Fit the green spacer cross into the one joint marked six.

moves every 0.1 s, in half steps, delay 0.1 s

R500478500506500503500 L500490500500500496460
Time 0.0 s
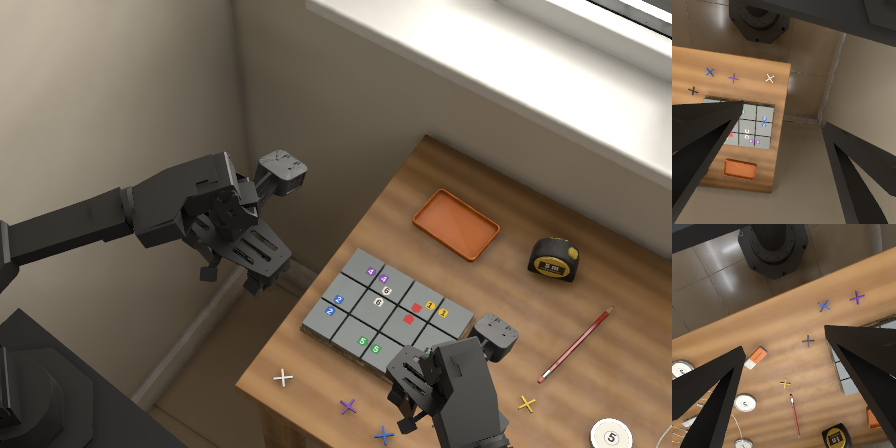C557 R529811375501600498422502563066 L469783415499600500423499563066

L514498500
L534512502502500496500
R500474500 L566528503502498496500
L594538505505498494500
L618550505507496495500
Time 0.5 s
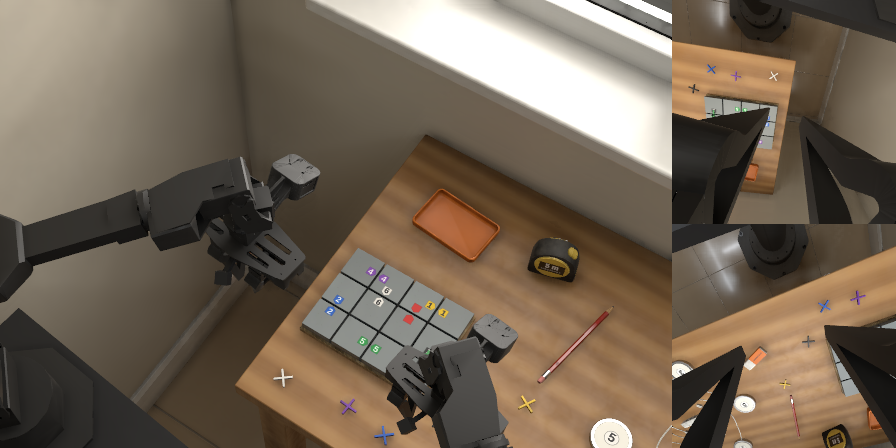C557 R529811375501600498422502563066 L477787415498600500422498562026

L636562505507496493500
L644574504507496493500
L647580502507496491500
L642588504509494491500
L638594503509494489500
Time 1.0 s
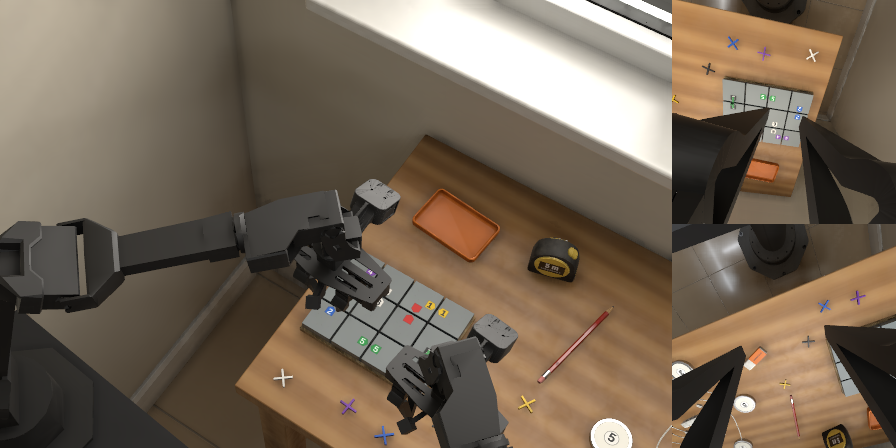C557 R529811375501600498422502563066 L504804416500600504420497559026

L632600505509494489500
L626606506509494489500
L610606506509492489500
L590600504509494491500
L564584501507496491500
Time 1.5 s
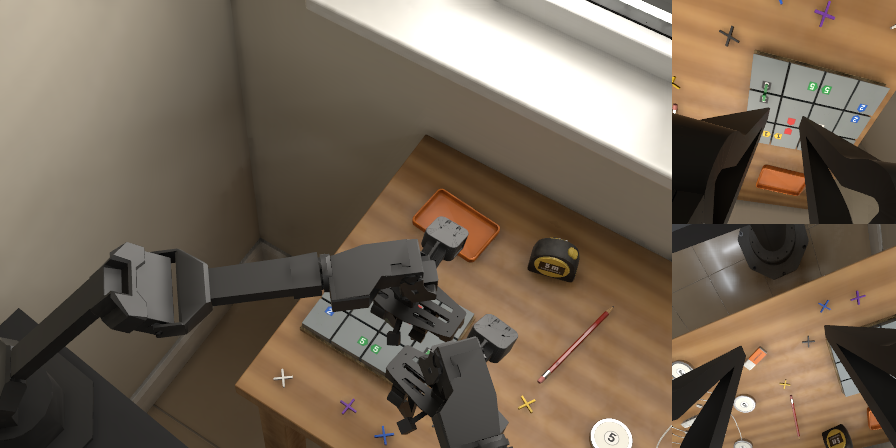C557 R529811375501600498422502563066 L526828417503599510416497555026

L544568501505498494500
L528548501
L518530500
L514512500
hold
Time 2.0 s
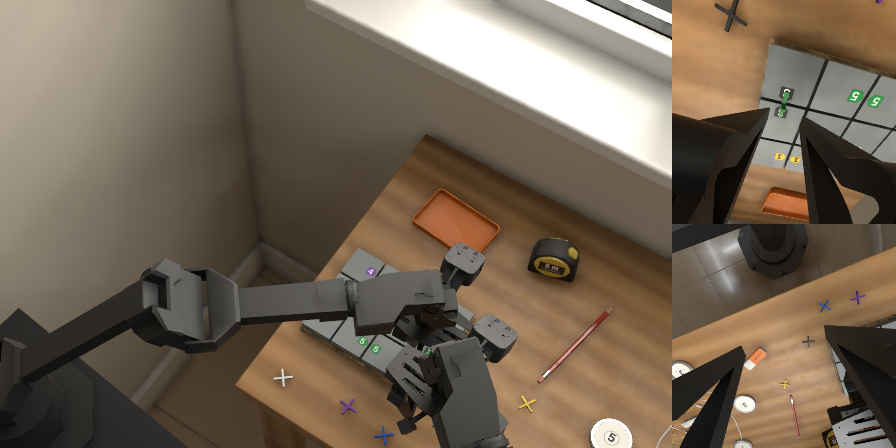C557 R529811375501600498422502563066 L532841417504599512416497554026

hold
hold
hold
L506488503501500494500
L505488507503500490500
L503506506503500492500
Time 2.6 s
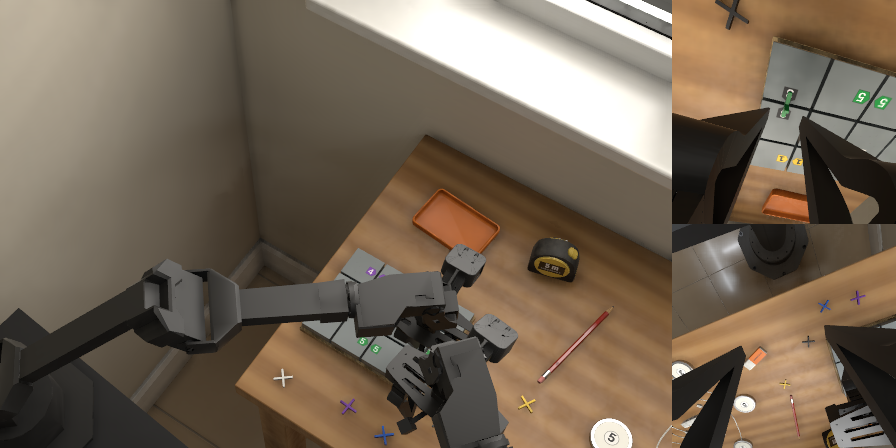C557 R529811375501600498422502563066 L532842417504599512416497554026

L503518506501498494500
L505510507501498494500
L505504507
L506500505
L504498504
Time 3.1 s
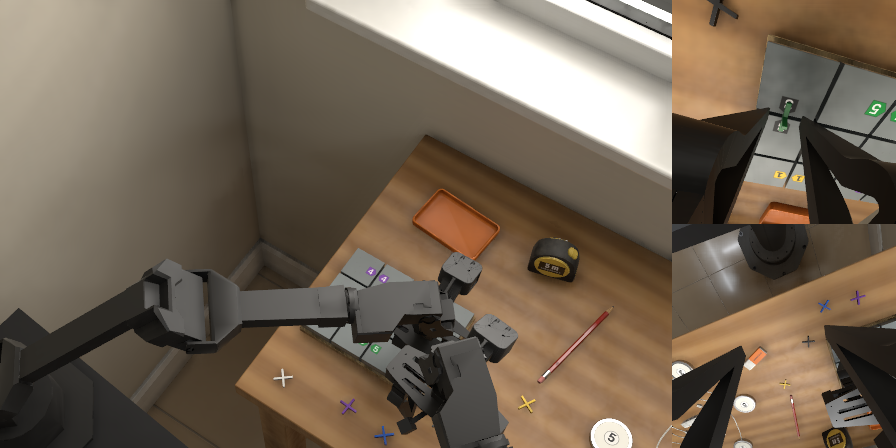C557 R529811375501600498422502563066 L532848418505599512416498554026

hold
hold
hold
L504492504500500498474
hold
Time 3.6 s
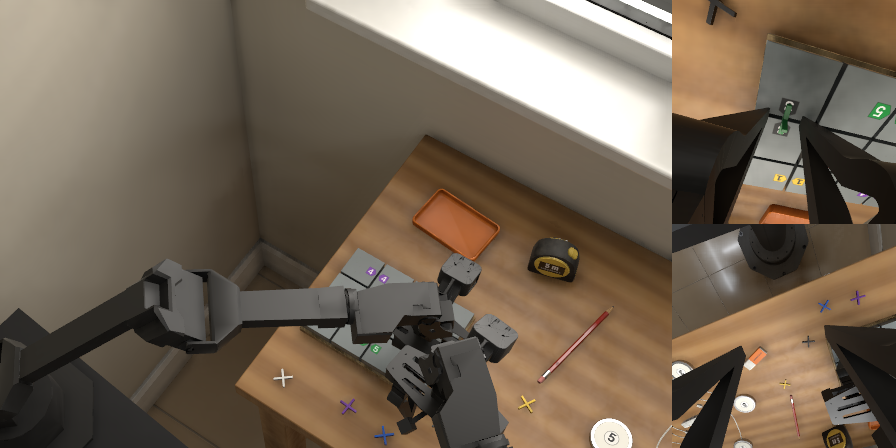C557 R529811375501600498422502563066 L532849418505599512416498554021

hold
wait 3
L507466507501500494500
L511444507501500492500
L511432507
L511424509
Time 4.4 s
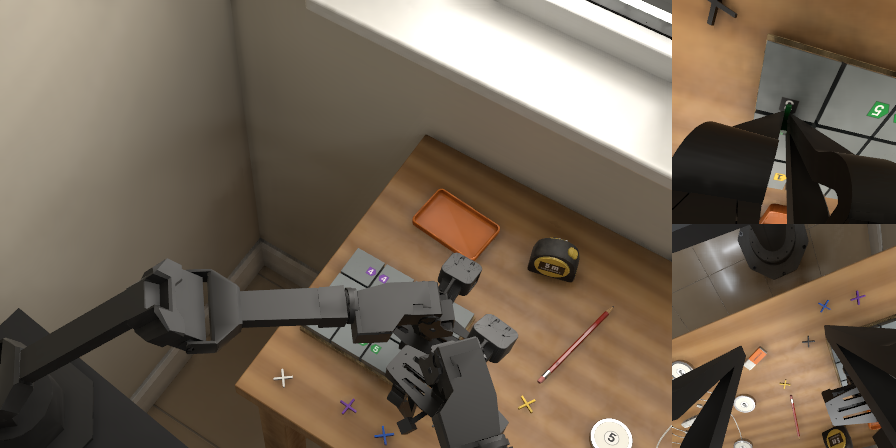C557 R529811375501600498422502563066 L532848418505599512416498554003

L502424516
L492424531
L480418554
L467418577
L461428594
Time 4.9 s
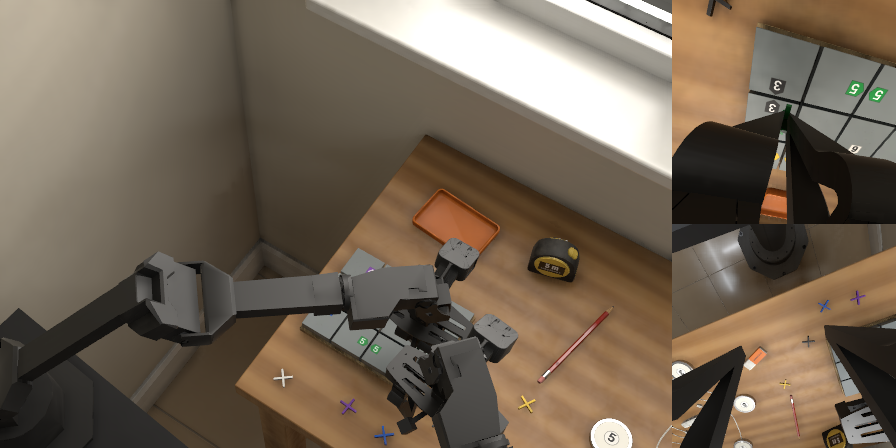C557 R529811375501600498422502563066 L528841423505599512416497555003

L457440600
L459454592
L467464577
L478470556
L486476539
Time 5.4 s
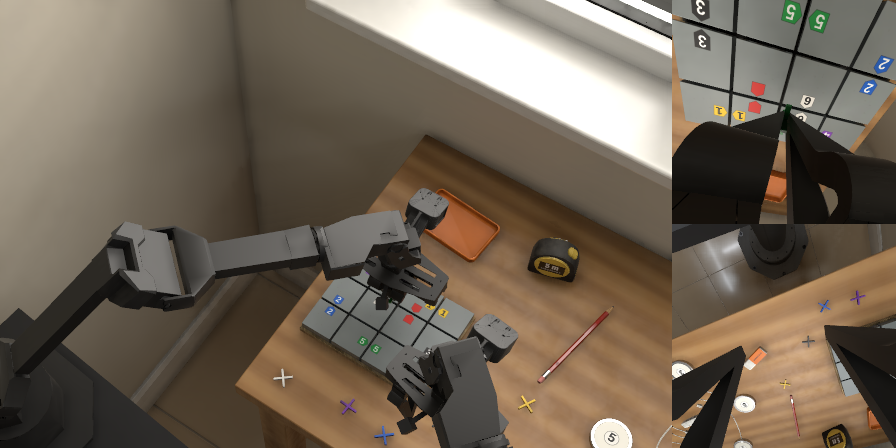C557 R529811375501600498422502563066 L520840441505599511416498554003

L493488523501500494500
L499496512500500496500
L503494506
hold
hold
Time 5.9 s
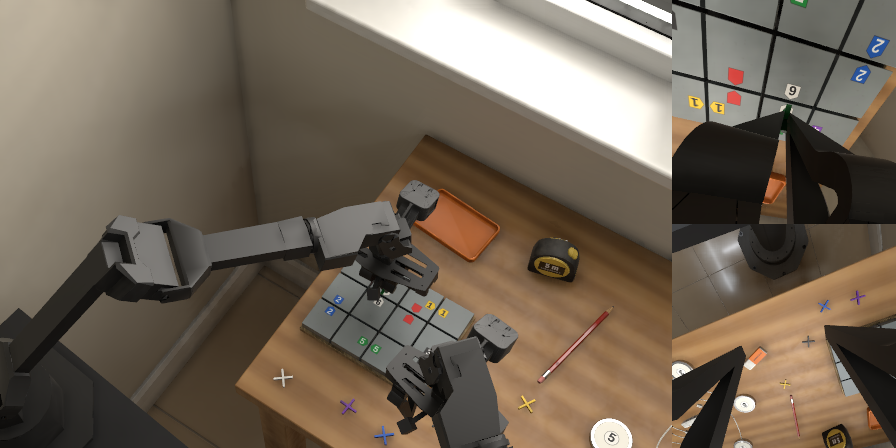C557 R529811375501600498422502563066 L518842443505599511416498554003

hold
L502484502503500494500
L502476500503500492500
L504476500
L506470501505500491500
hold
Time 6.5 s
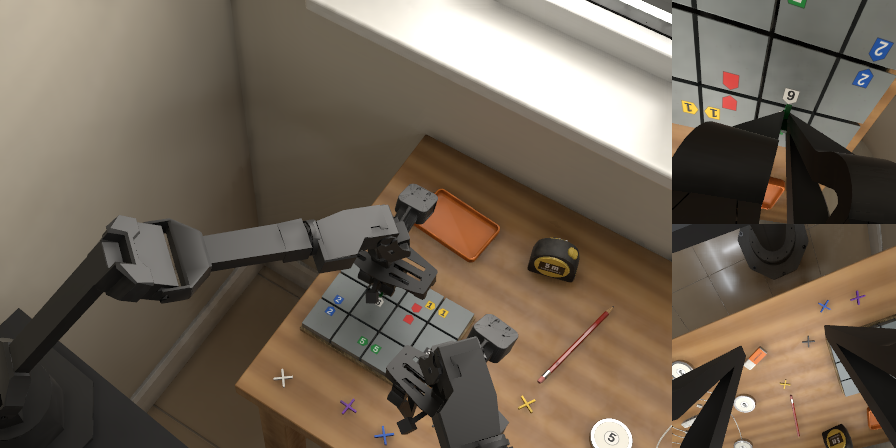C557 R529811375501600498422502563066 L518844443505599511416498554003

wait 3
L508472501503502494500
L506484499500502496500
L504494496500502498500
L504502496
L502504496500500500500
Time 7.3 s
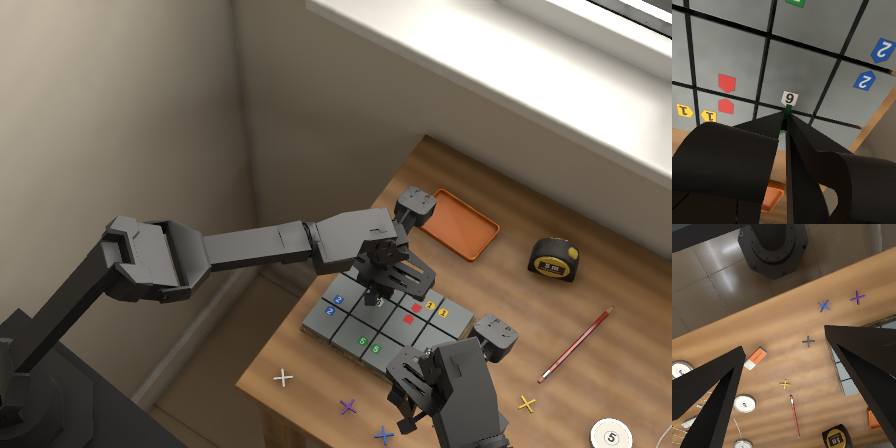C557 R529811375501600498422502563066 L517845443505599511416498554003

hold
L504498496
hold
L504490496
L506482497501500494500
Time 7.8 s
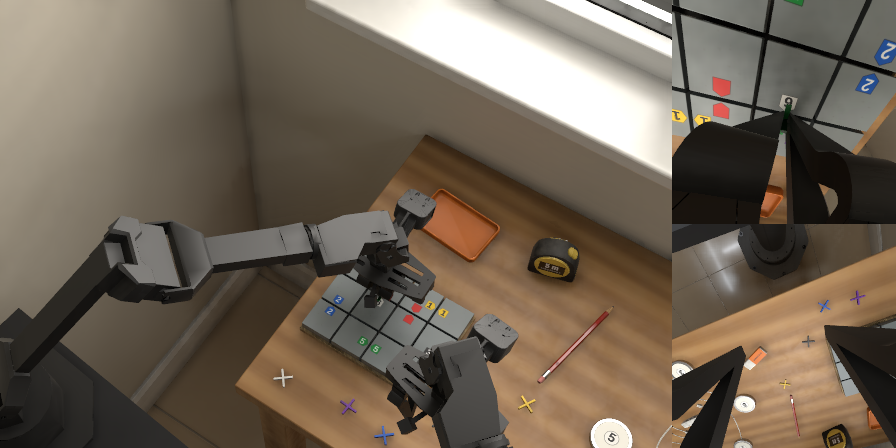C557 R529811375501600498422502563066 L517847443504599511416497554003

L507478495503500490500
L505492494501500492500
L503502494500500496500
L503500494
L503502494500502498500
L503500494
L503496494
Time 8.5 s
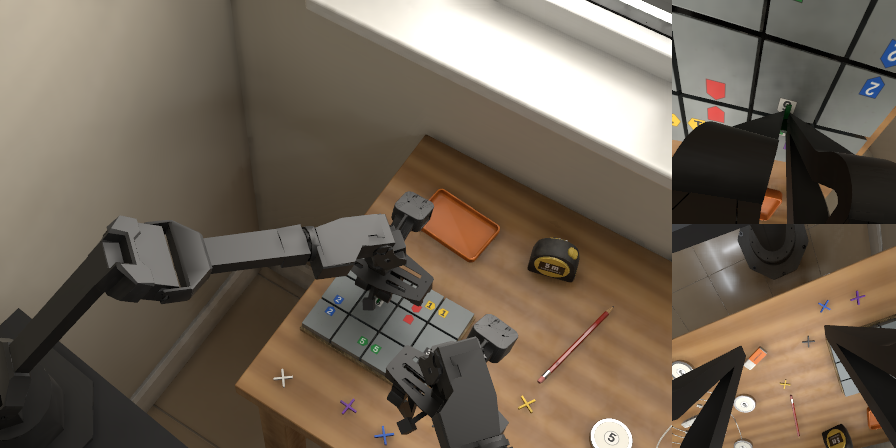C557 R529811375501600498422502563066 L517849443505599512416498554003

hold
hold
L508476503503500494500
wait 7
L508478503502500496527
L504486498500500496500
L503494492500500498500
hold
L505496491
hold
L505490491
L509468493501502494500
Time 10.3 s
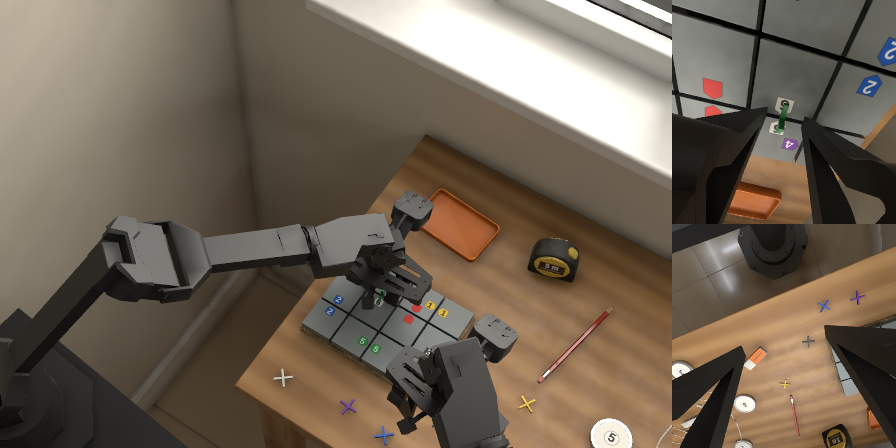C557 R529811375501600498422502563066 L516849444505599512416497554030

L511442493501502492500
L509422491
L506400487
L506378485503500488500
L502372482
L500378480
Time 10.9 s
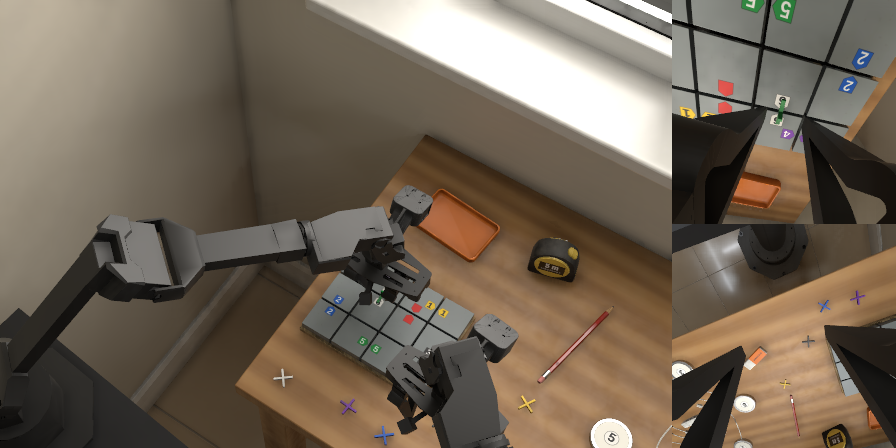C557 R529811375501600498422502563066 L515839441504599511416497554030

L500392482
L501414488
hold
hold
L508452499
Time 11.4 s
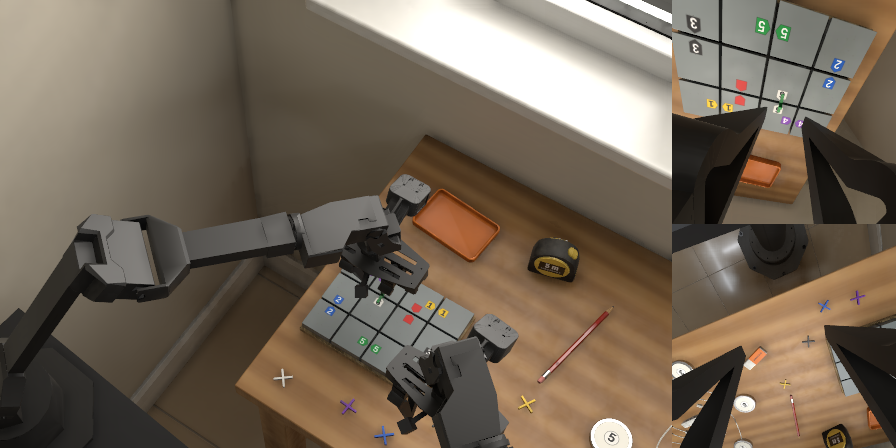C557 R529811375501600498422502563066 L514831439504599512416497554030

hold
hold
hold
hold
hold
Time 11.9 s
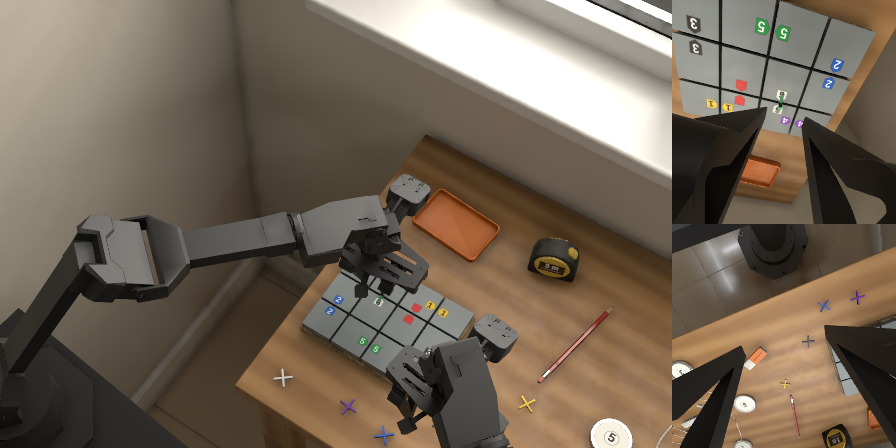C557 R529811375501600498422502563066 L514831439504599512416497554030

hold
hold
hold
hold
hold
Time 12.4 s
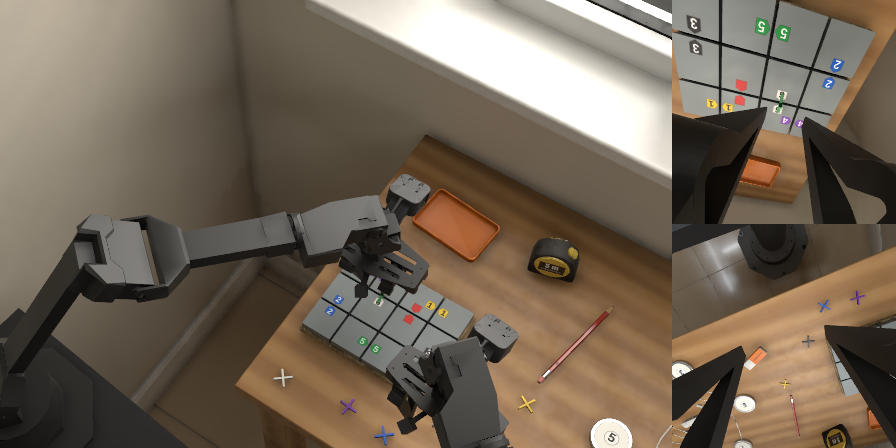C557 R529811375501600498422502563066 L514831439504599512416497554030

done
